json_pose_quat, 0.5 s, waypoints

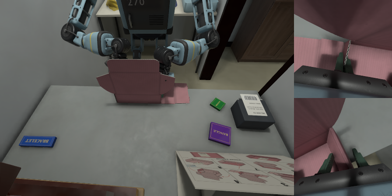R 488 -120 825, 48 -11 -87, -23 -97 -1, 59. L 514 103 798, 35 -2 -94, -4 -100 0, 3. Base. Camera 980 89 1390, -60 -8 -80, -8 100 -4
{"right": {"position": [0.488, -0.120, 0.825], "rotation": [0.026, 0.960, -0.114, 0.255], "gripper": 0.059}, "left": {"position": [0.514, 0.103, 0.798], "rotation": [0.006, 0.984, -0.021, 0.178], "gripper": 0.003}, "base": [0.000, 0.000, 0.000]}

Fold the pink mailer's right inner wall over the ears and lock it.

{"right": {"position": [0.506, -0.122, 0.820], "rotation": [0.005, 0.952, -0.013, 0.305], "gripper": 0.054}, "left": {"position": [0.511, 0.103, 0.787], "rotation": [0.010, 0.985, -0.022, 0.172], "gripper": 0.000}}
